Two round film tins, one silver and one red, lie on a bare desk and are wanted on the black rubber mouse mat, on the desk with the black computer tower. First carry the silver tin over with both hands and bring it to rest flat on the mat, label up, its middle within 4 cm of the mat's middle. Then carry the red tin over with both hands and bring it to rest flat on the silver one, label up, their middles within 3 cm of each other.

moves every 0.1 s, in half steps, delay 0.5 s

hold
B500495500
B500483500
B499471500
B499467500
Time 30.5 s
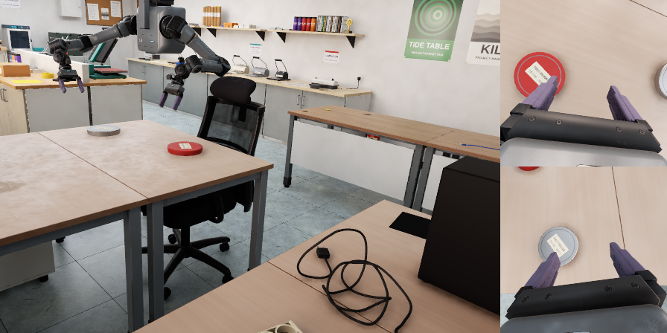C518 R251586807544579458436495423094e228524909 L390595775471586459418499557094e455543863

B500476500
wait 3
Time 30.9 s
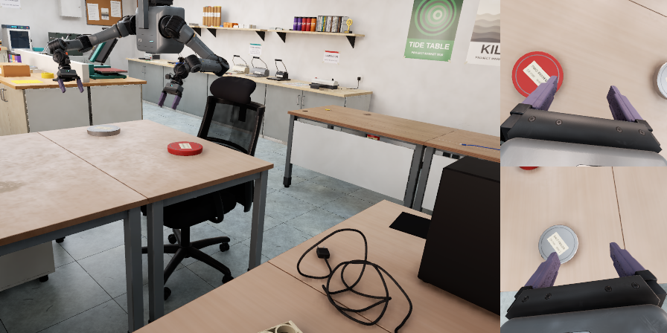C518 R246586812544579458436495423094e223524914 L386595779471586459418499557094e450543868

hold
hold
hold
hold
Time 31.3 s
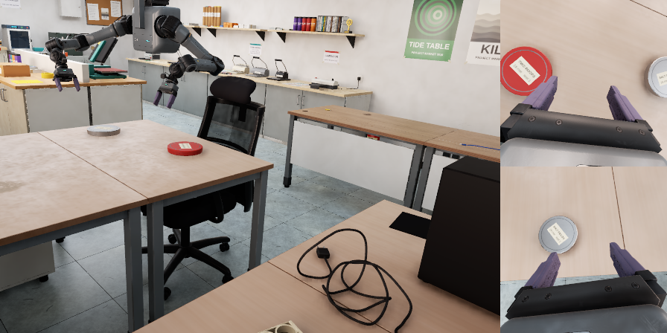C518 R242586816544579458436495423094e218524918 L381595784471586459418499557094e445543873

R504506507500508500460 L486504501499502501460
R510514512499518499460 L469510501497502503460
R515524522497524497460 L455514504497502503460
R518528525496530499500 L445516503497504503500
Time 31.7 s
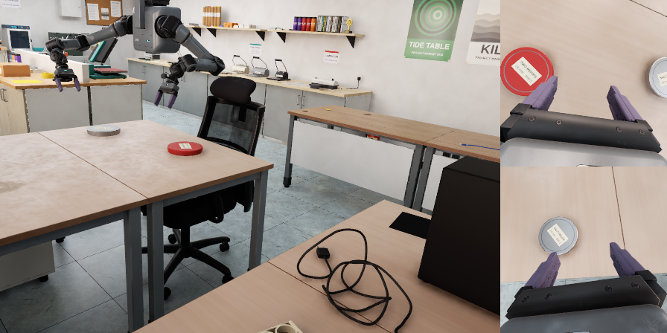C518 R242586816544579458436495423094e219524918 L382595783471586459418499557094e446543872

R519528526496534499500 L439520504496504504460
R521530528497536497460 L435520505496504504460
R521532530497536497460 L432520505496504504460
R521530530494536497460 L435518502493504504460e443532529
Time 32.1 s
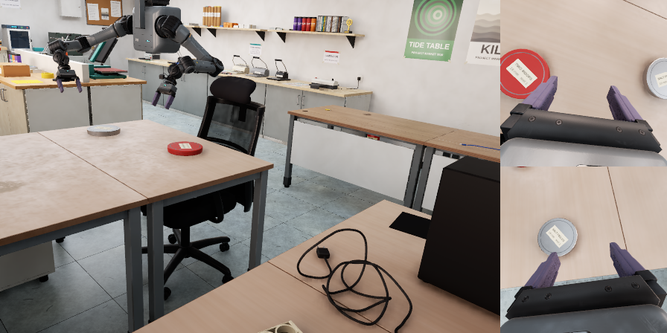C518 R244589819540579453428495431094e219528925 L375597784469585458419499558090e442547873

R520530532494536497462 L435520505493504504468e442528533
R520532532496536499500 L434520507495504506500e447524527
R519532529496536499500 L435520502495506506500e454520520
R519532529496536499500 L436518504494506503500e462514511
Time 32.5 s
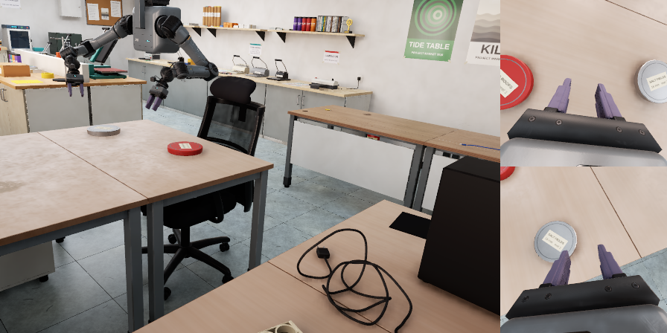C518 R248596825526577442412495453038e222536939 L361601785465583457420498561032e433554875

R518534528496536499500 L434518504496504504500e487510491
R519536526494536497500 L434520504495504506500e512508467
R519540523494536497500 L436520504493504504500e521508451
R515542522496536499500 L437524507496504504500e516508441
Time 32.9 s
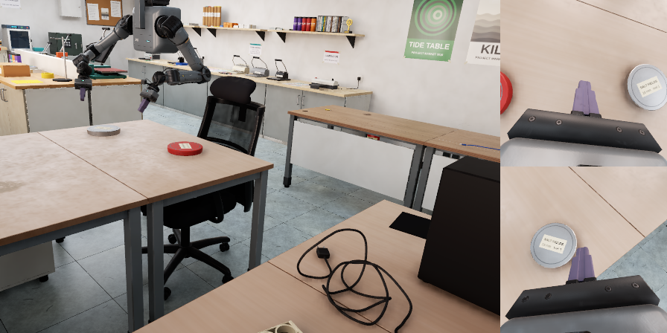C518 R253603831510574434402495479000e227542951 L347606786460580455423497564000e421560881

R512544519496536499500 L439528504496504504500e510508436
R510546515496536499500 L445534503495504506500e509508435
R509548511496538499500 L452544507495504506500e505508436
R506550508496538499500 L458550507496504504500e501506438
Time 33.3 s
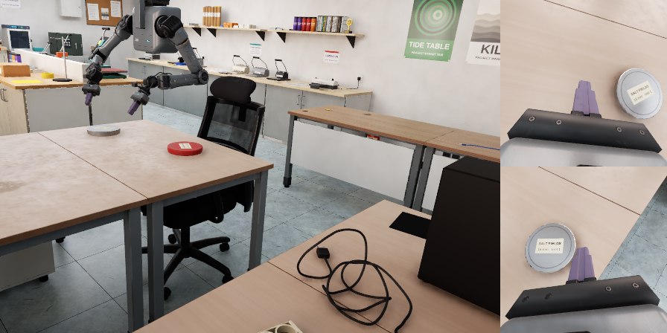C518 R257611837493572431400497507000e235548959 L332610787456577453425497567000e421562875

R503550506496536499500 L466556507496506504500e499504439
R501548501496534499500 L475558507496506504500e499502442
R503542500497530500500 L486552506496504504500e498500455
R501534499497526500500 L492544503496502504500e494502478
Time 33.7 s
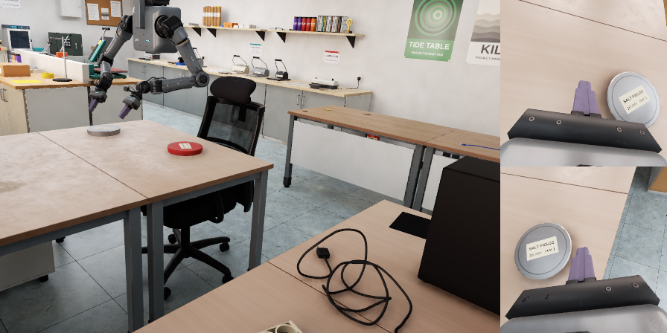C518 R259621841475571434406499535000e245557959 L319618788452573452428497569000e423564860

R500528497497520500500 L494536503497502503500
R499520499500514500500 L496526504
R499510499500508500500 L497512503
hold
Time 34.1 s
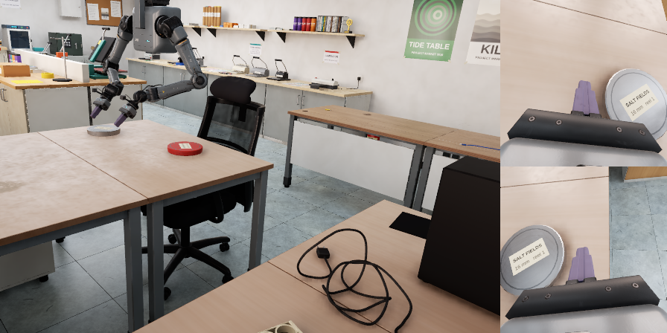C518 R260632842459569441418502558000e256565953 L314630790448570452430497572000e422565848

L500500500
hold
hold
hold
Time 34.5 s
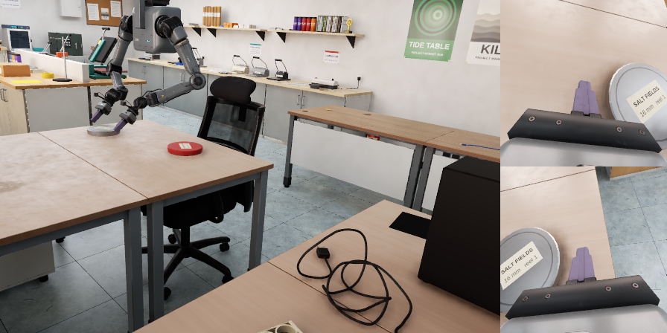C518 R260636842453569445425502567000e261568948 L313636790446569451431497572000e421566848

R508508488 L488508508e492504488
R516516477 L475516515e482508481
R526516467 L467516524e473512491
R530512465 L463514531500502500500e470512494
R529508469 L467510529e476508488
R523504475 L475502521e483506492
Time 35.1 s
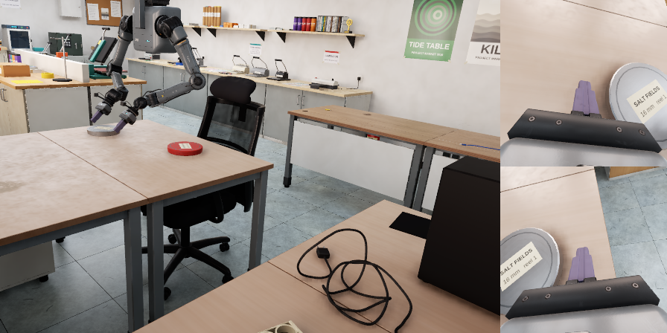C518 R260637842453569445426502567000e262569947 L313637791446569451431497572000e420566847

R518500484 L484500518e488504495
R517500488499500499500 L486500517500500500500e491504492
R517500488 L486500517
hold
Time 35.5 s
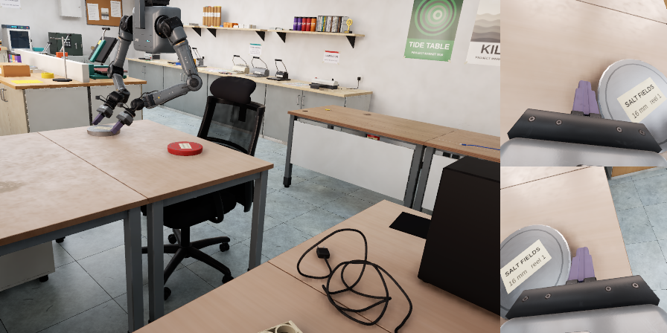C518 R266640835453569445426502567000e267571940 L305640796446569452431497573000e414568844

hold
R515490490 L488490516
R515478490 L488478516
R515460487 L486464515
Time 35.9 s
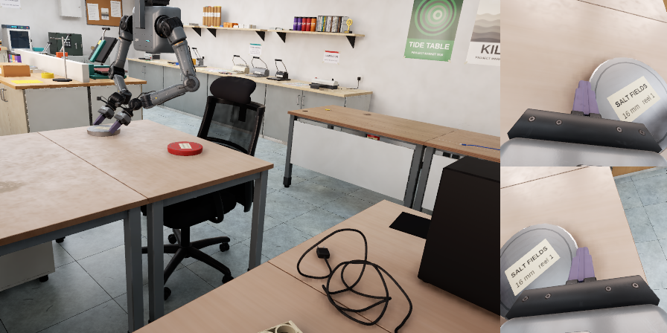C518 R267640832451569446427502568000e269572937 L303640798448569450430499571000e413569843

R511450485 L483452512e511492480
R504436481 L476438508e509490464
R495424473 L466428498
R475424463 L446426488e480498460
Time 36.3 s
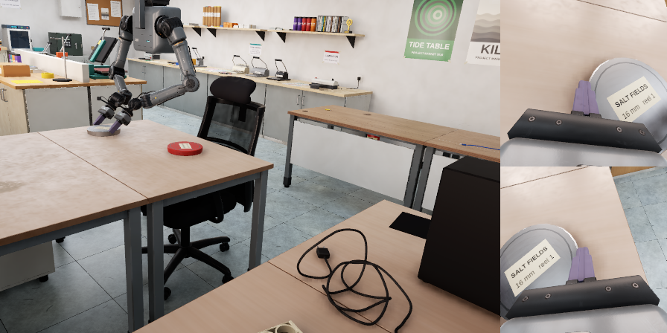C518 R267639833451569446427501568000e269572937 L303639798448569450430499571000e413569842

R456428453 L429430480e460500443
R444436443 L417438472e447500434
R441444440 L414446469e437504450
R440448441 L411450469e431510474
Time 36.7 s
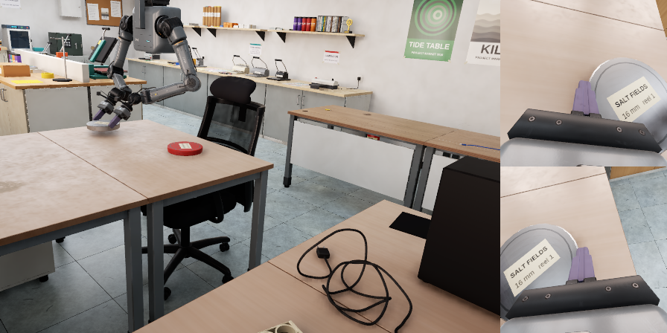C518 R266629832451569447427501568000e264570937 L302628797448569450430499571000e414567837

R439450443 L408450472e427510487
R440450441 L410450471
R443448438e510502469 L411450469e425498472
R443448438e511502461 L410450471
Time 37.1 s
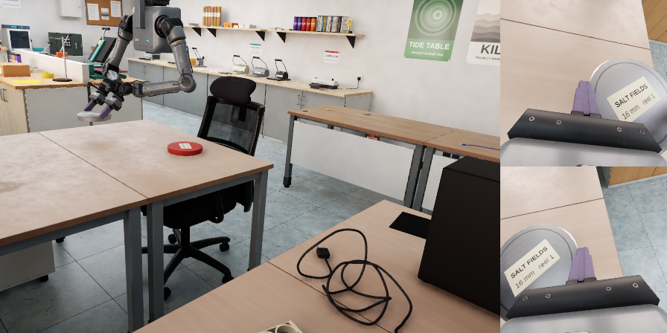C518 R253616823451569447427501568000e258567935 L289615789449569449430500571000e403567824

R443448438e510498454 L408450469
R440448441e508494450 L407450474
R443450438e505490445 L408450472
R445450438e501486441 L411450472
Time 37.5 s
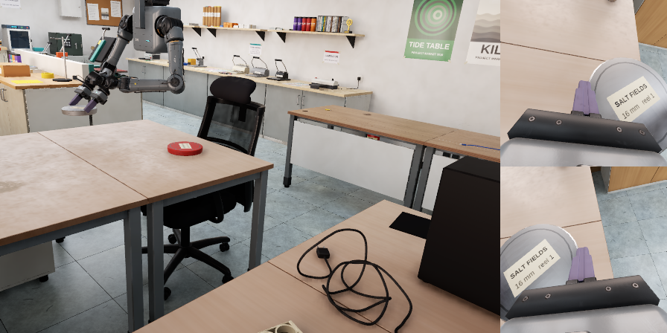C518 R236606813451569447427501568000e257566930 L272606779449569450429499571000e388568819

R448452441e498482441 L414452475
R460458449e498482449 L426458486
R476466458e500484459 L440466494
R498478470 L462480506
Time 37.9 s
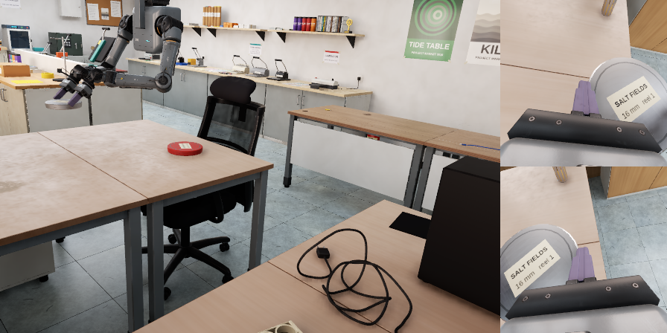C518 R219597803451569447427501569000e257564920 L256596769449569449429499571000e369565815

L475490515
hold
R518492484
L482492519
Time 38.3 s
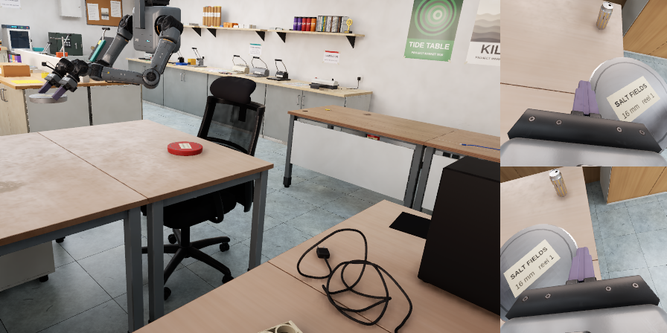C518 R205589795451569447427501569000e255560910 L242588760449569449429499571000e355560813

hold
hold
B500504501
B500511502
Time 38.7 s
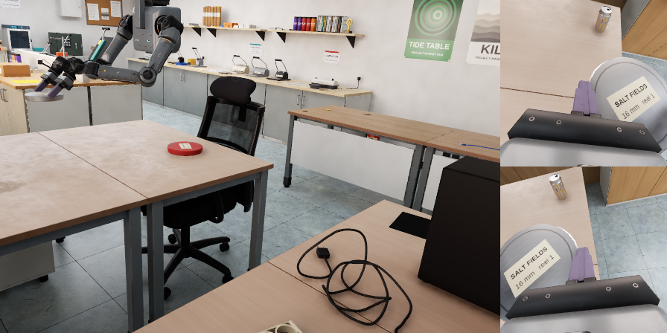C518 R204588794451569447427501569000e255560909 L240587759449569449429499571000e354560813

B501520504
B501529505
B501537507
B501544508
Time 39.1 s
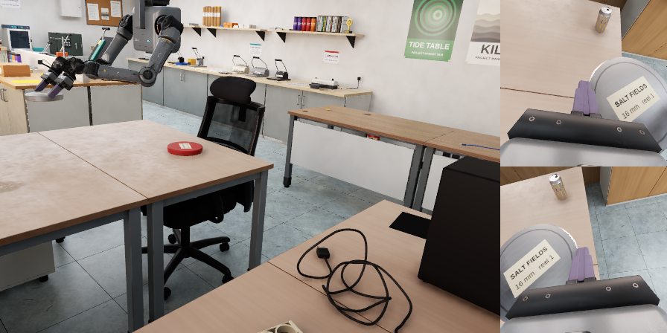C518 R204588793451569447427501569000e255560909 L240587759449569449429499571000e355560812

B501551509
B501556510
B501561512
B502565513
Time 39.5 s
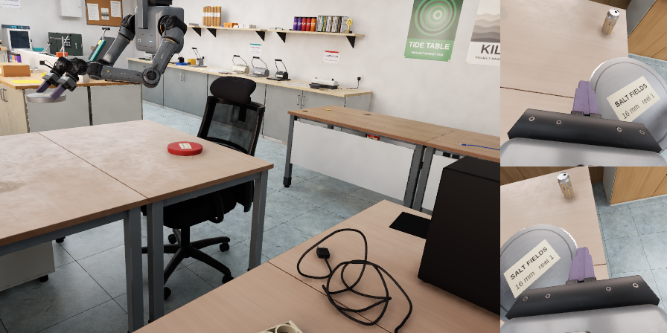C518 R214588782452569446426501567000e263560899 L251587749450569448428499569000e365560804

B502567513
B502568512
B502567512
B502566512
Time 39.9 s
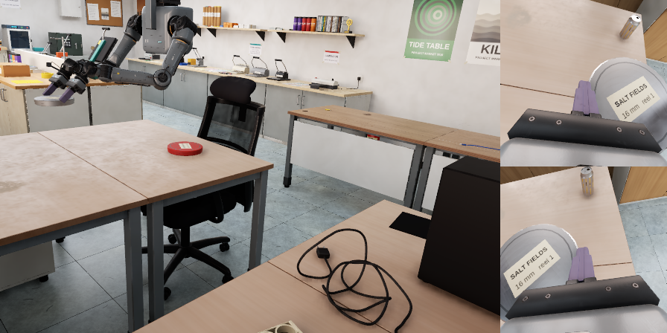C518 R239588758454569445424501565000e281560879 L277587726452569447426499567000e385560787

B502564512
B502561512
B501556511
B501551509
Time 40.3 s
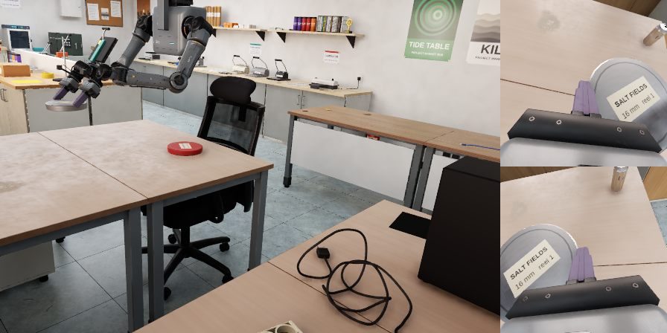C518 R263588735456569443422501562000e303560855 L302587704453569445423499564000e411560767

B502544508
B502536507
B501529506
B500520504
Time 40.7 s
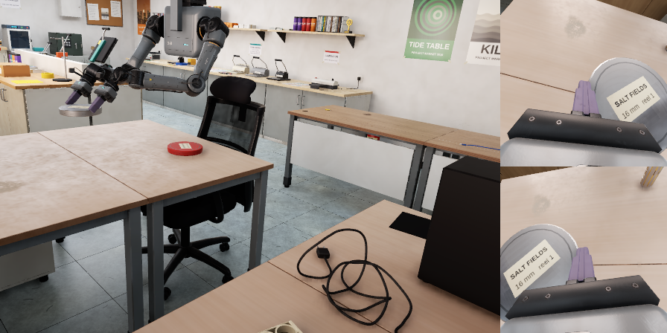C518 R288588712458569441419501559000e324560834 L328587683455569443421500561000e435560750

B500511502
B501505502
B504507508
B508516520
